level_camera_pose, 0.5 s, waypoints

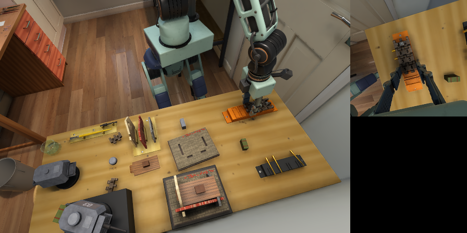R 252 564 374, 15 99 3, 23 0 -97, 49. Base. Camera 619, -7 86 51, 100 8 0
R563641344515599503523500403049 B500500500

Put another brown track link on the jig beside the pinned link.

R563642344515599503523500403059
